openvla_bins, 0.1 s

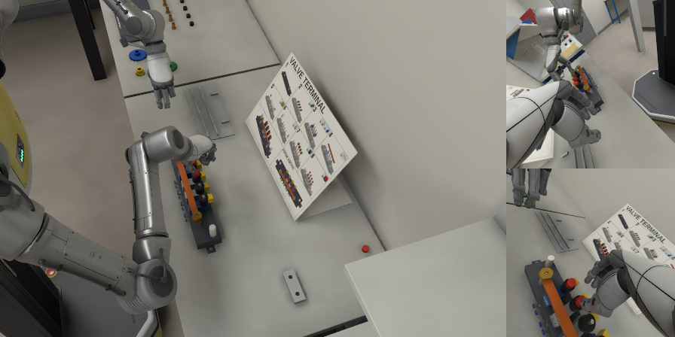R -157 -11 1373, -2 59 80, 66 -60 46, 29, tips 15 28 134, 26 73 136, 6 73 135, -11 43 70. L -287 -218 1497, -2 60 80, -33 -76 56, 29, tips 15 -28 134, 26 -73 136, 6 -73 136, -11 -43 71. Base. Camera 1221, 2 -60 -80

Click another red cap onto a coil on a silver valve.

128 129 131 128 128 128 71 128 128 128 128 128 128 128 128 128 128 128 128 128 128 128 128 128 128 71 128 128 128 128 128 128 128 128 128 128 128 128 128 128 128
